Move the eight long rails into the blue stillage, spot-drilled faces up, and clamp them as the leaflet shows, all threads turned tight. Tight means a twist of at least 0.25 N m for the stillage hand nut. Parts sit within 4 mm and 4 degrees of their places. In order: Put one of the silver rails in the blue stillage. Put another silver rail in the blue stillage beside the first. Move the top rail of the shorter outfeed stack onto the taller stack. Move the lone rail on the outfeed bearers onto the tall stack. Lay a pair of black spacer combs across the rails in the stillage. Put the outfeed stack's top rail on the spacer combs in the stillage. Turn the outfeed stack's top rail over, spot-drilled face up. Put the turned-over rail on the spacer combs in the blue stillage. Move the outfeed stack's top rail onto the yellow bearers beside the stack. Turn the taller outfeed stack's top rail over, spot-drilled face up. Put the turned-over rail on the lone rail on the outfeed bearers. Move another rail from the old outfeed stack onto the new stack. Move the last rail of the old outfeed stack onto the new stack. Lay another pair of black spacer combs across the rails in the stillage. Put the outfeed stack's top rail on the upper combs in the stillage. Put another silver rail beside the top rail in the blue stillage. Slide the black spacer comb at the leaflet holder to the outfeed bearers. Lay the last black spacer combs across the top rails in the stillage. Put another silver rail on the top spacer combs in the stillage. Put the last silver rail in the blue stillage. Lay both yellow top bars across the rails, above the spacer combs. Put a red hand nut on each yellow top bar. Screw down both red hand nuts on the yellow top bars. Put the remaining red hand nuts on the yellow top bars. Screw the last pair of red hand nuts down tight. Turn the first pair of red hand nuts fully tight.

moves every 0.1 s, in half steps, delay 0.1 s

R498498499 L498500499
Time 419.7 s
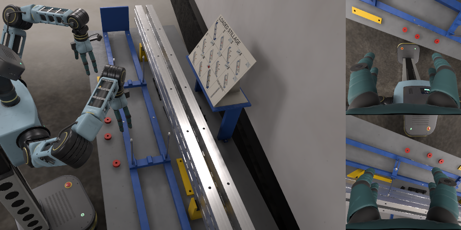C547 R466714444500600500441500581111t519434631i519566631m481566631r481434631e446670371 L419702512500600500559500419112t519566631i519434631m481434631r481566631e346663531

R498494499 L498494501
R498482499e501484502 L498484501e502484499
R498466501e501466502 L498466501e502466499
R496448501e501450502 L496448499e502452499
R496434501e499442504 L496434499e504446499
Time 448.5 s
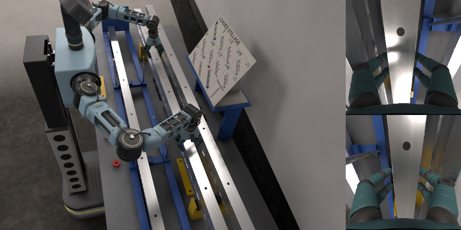C547 R544762449505600502596495529049t519472631i519538631m481538631r481470631e484699398 L491762624505600502404505471048t519527631i519463631m481463631r481528631e412696628

Rt500506500r500506500 Lr500495500
Rt500500499r500506500 Lt500494498i500508499m500508499r500493498
Ri500500499r500506500 Lt500484495i500524495m500524495r500479493
Rt500511497i500485498m500485498r500514496 Lt500476491i500537488m500537488r500466485
Rt500522493i500470493m500470493r500527489 Lt500474490i500540486m500540486r500463483
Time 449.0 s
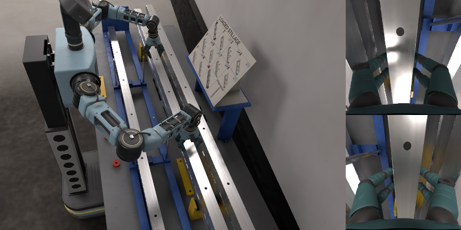C547 R543762449505600501596495529046t519475631i519537631m481537631r481475632e484699398 L491762624505600502404505471044t519525630i519465631m481465631r481525631e412696628

Rt500528489i500459486m500459486r500539480
hold
Rt500526489r500537481
hold
R496482499 L495482497
R489454497 L488454495
R485418492 L485416492
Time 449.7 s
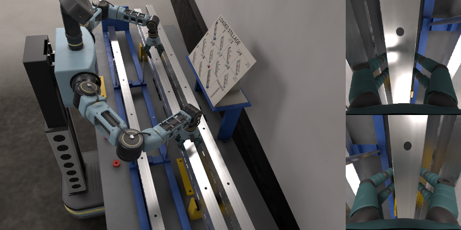C547 R543761449504600501596496529043t519477630i519536631m481536631r481476631e483699397 L491761624504600502404504471044t519525630i519465631m481465631r481525631e411696628

R486380487500500500500 L486380487500500500500
R473360478499500502500 L473360478499500502500
R451368468 L453368467
R424400459499500504500 L424400459497500505500
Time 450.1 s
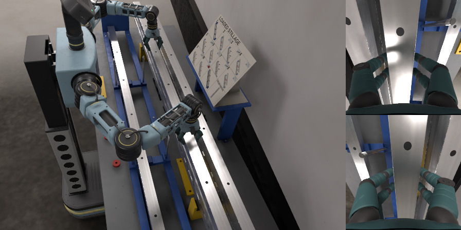C547 R540742447503600501596497529043t519477630i519536631m481536631r481476631e481694395 L487742621503600501404503471044t519525630i519465631m481465631r481525631e408692628

R395440451499500504500 L395440453
R375476448499500504500 L376476450499500504500
R369502450 L371502449
R393538460 L393538460499500502500
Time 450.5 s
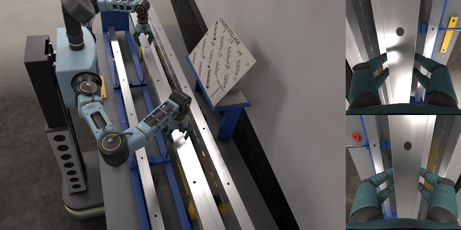C547 R522736439502600500596498529043t519477630i519536631m481536631r481476631e466691385 L470737614501600501404502471044t519525630i519465631m481465631r481525631e393690628

R434578473 L432578473498500501500
R470612488500500500500 L470612488
R493630496501500498500 L493630496499500498500
R498634499 L498634499501500496500
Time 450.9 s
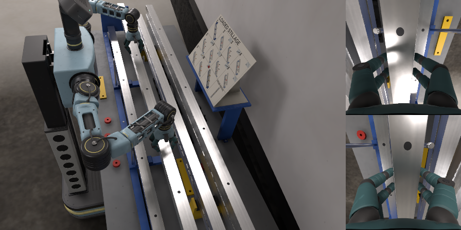C547 R514753436501600500596499529043t519477630i519536631m481536631r481476631e459691382 L462753611501600501404501471044t519525630i519465631m481465631r481525631e386690627

R495632497501500496500 L493634498
R491628498502500493500 L489630497502500493500
R491626498 L491626498
R493604498 L494602500
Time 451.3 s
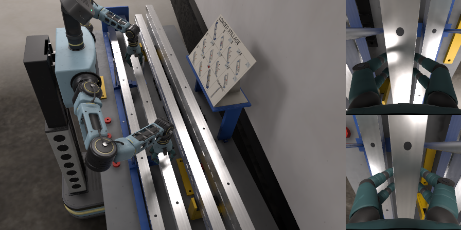C547 R514777436504600501596496529043t519477630i519536631m481536631r481476631e463694383 L461777611503600501404504471044t519525630i519465631m481465631r481525631e390694627

R496566499 L498564499501500496500
R498526499 L498528499
hold
hold
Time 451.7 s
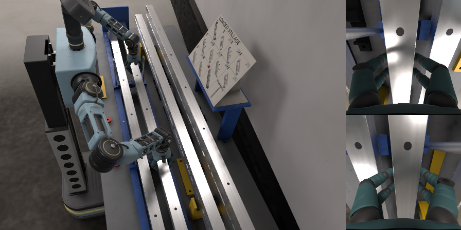C547 R514786436504600501596496529043t519477630i519536631m481536631r481476631e465697384 L462786611504600502404505471044t519525630i519465631m481465631r481525631e393696628

R496492499
hold
hold
R491508498 L491506496
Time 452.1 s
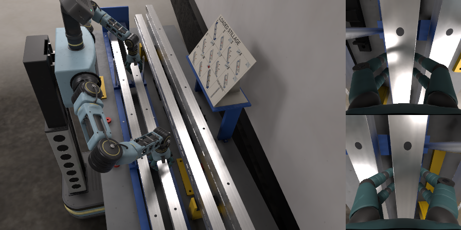C547 R514786436504600501596495529043t519477630i519536631m481536631r481476631e465697384 L462786611505600502404505471044t519525630i519465631m481465631r481525631e393696628

R486524496 L484522496
R484532496 L484530494
R491526496 L491524496
R495512497 L495512497
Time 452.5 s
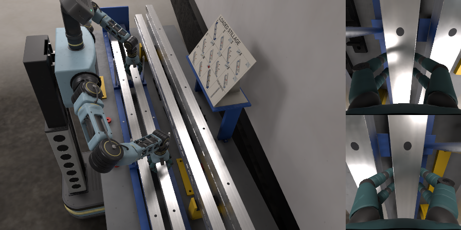C547 R512792435504600501596495529043t519477630i519536631m481536631r481476631e466698385 L460792610505600502404505471044t519525630i519465631m481465631r481525631e394697628

R498502499
hold
hold
R496504499t500520493i500469492m500469492r500529488 L498502499t500481493i500531491m500531491r500472488
Rt500507498i500489499m500489499r500510497 Lt500493498i500511498m500511498r500490497
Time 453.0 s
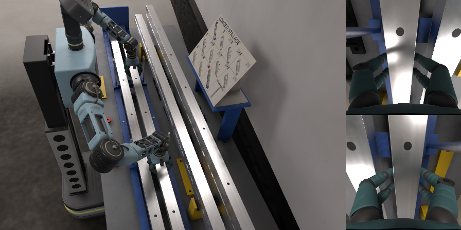C547 R512792435505600501596495529043t519477630i519536631m481536631r481476631e466699385 L460793610505600502404505471044t519525630i519465631m481465631r481525631e394698628

Rt500499500i500501500m500501500r500499500 Lt500501500i500499500m500499500r500501500
R498504499t500497500i500503500m500503500r500497500 Lt500503500i500497500m500497500r500503500
Rt500495500i500504500m500504500r500495500 Lt500505500i500496500m500496500r500505500
Rt500478501i500515500m500515500r500477500 Lt500520500i500485500m500485500r500520500
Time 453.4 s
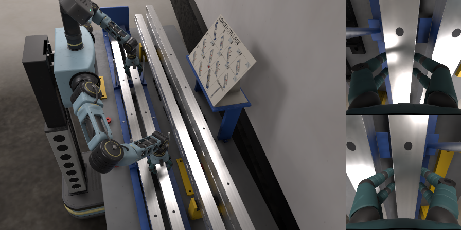C547 R512793435505600501596495529050t519473630i519540631m481540631r481473631e466699385 L460793610505600502404505471051t519528630i519462631m481462631r481528631e394698628

Rt500481501r500480500 Lt500517501i500486500m500486500
Rt500486500i500506500m500506500r500486500 Li500494500m500494500r500513500
Rt500491499i500497500m500497500r500491499 Lt500508500i500503500m500503500r500508500
Rt500491499i500494500m500494500r500492499 Lt500507500r500507500
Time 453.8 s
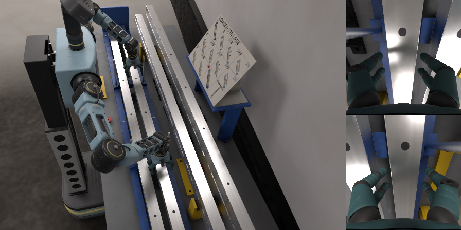C547 R514793436505600501596495529074t519459632i519550631m481550631r481459632e466699385 L461793610505600502404505471074t519542631i519452631m481452631r481542631e394698628

R489494497t500491499r500491499 L491494496t500507499i500503500r500507499
R489472497t500491499 L491470496t500508499r500508499
R489446497t500490499r500491499 L493438498
R489416497r500491499 L507408504t500507499r500507499
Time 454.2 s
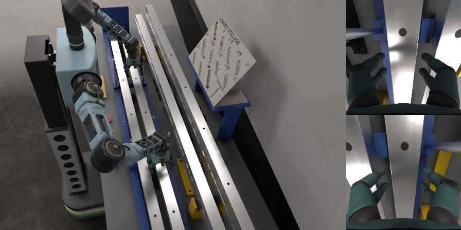C547 R513790436505600501596495529074t519455631i519546631m481546631r481455631e465698385 L460789610505600502405505471075t519546631i519455631m481455631r481546631e393697628

R495398497t500493499r500493499 L530390510
R511388503t500497500r500498500 L555388518t500499500r500499500
R534390509500500500500t500504500r500504500 L577392524t500495501r500496501
R561404518t500506501 L597406529
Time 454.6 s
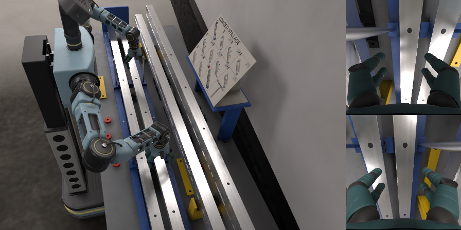C547 R514773436505600502596495529079t519450631i519546631m481546631r481450631e461693383 L467772612505600502405506471078t519548631i519455631m481455631r481548631e393694628

R584424526r500504501 L609420532
R603444533 L616438534r500498500
R612458535t500501500r500502500 L613454532r500499500e598514495
R612468537 L584470524e575508493
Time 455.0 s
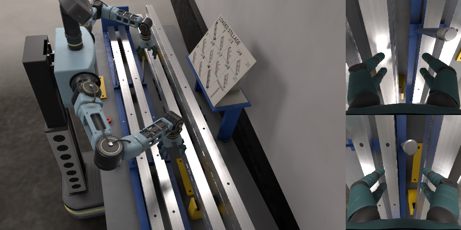C547 R530762440504600502596495529074t519455631i519546631m481546631r481454631e471697388 L486760618505600501404505471075t519546631i519455631m481455631r481545631e408697628

R605472535 L548484516e546500495
R575480524e560510550 L519492507
R543486513
hold
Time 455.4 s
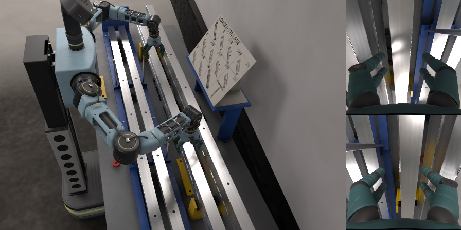C547 R544759445504600502596496529074t519455631i519546631m481546631r481455631e482699396 L492759620505600502404505471075t519546631i519455631m481455631r481545631e413697627

R504496501
hold
hold
hold
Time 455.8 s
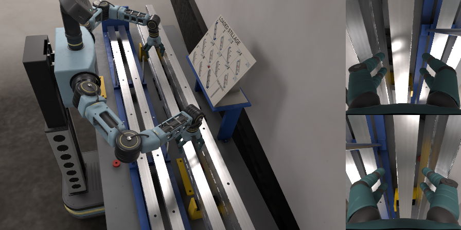C547 R545758445505600502596495529074t519455631i519546631m481546631r481455631e482699397 L492758620505600502404505471075t519546631i519455631m481455631r481545631e413697627

hold
R502530501 L500530500
R507558502 L502558501
R507572502 L502572501
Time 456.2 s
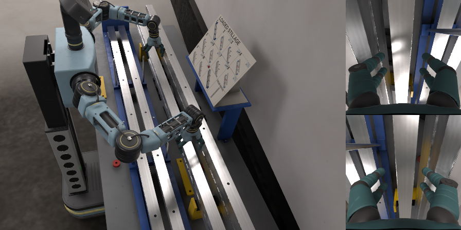C547 R545762445505600502596495529074t519455631i519546631m481546631r481455631e483700397 L493762620505600502404505471075t519545631i519455631m481455631r481545631e414698627

R504562501 L502562499
R500540500 L499540498
R498522501 L498520499
Rm500500499
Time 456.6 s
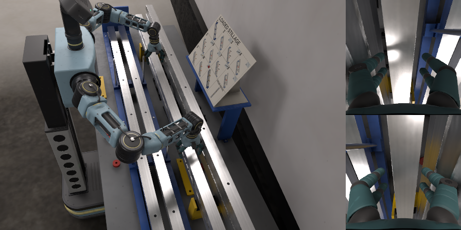C547 R546770446505600502596495529073t519455631i519545631m481545632r481455631e484703398 L493771620505600502404505471075t519545631i519455631m481455631r481545631e415701627

hold
hold
R499498498
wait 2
Rt500505500i500496500m500495500r500505500 Lt500496500i500505500m500505500r500495500
hold
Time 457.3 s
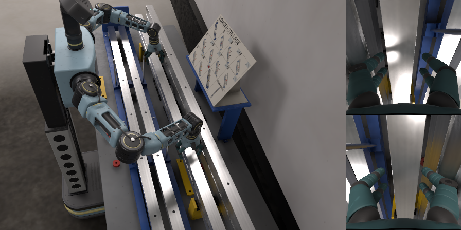C547 R546771446505600502596495529072t519456631i519545631m481543631r481456631e483703398 L493771620505600502404505471073t519545631i519455631m481456631r481544631e415701627

Rt500505500i500496500m500495500r500505500 Lt500496500i500505500m500505500r500495500
Rt500505500i500496500m500495500r500505500 Lt500496500i500505500m500505500r500495500
Rt500505500i500496500m500495500r500505500 Lt500496500i500505500m500505500r500495500
Rt500505500i500495500m500495500r500505500 Lt500495500i500505500m500505500r500495500
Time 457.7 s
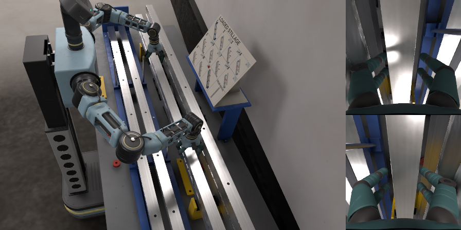C547 R546771446505600502596495529060t519463631i519540631m481537631r481462631e484703398 L493771620505600502404505471062t519539631i519462631m481462631r481538631e415701627

Rt500505500i500495500m500495500r500505500 Lt500495500i500505500m500505500r500495500
Rt500505500i500495500m500495500r500505500 Lt500495500i500505500m500501500r500495500
Rt500505500i500495500m500501500r500505500 Lt500495500i500499500m500499500r500495500
Rt500505500i500495500m500501500r500505500 Lt500495500i500499500m500499500r500495500
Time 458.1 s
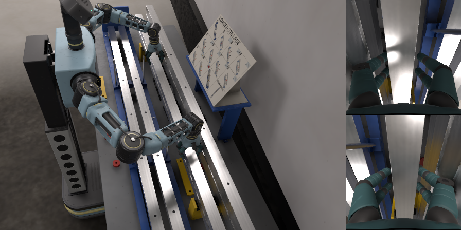C547 R546771446505600502596495529049t519469631i519535631m481535631r481468631e484703398 L493771620505600502404505471053t519533631i519464631m481463631r481533631e415701627

Rt500505500i500500499r500505500 Lt500495500r500495500
Rt500501500r500505500 Lt500495500r500495500
Rr500505500 Lt500494500r500495500
Rt500505499i500492499m500493499r500506499 Lt500494500r500495500
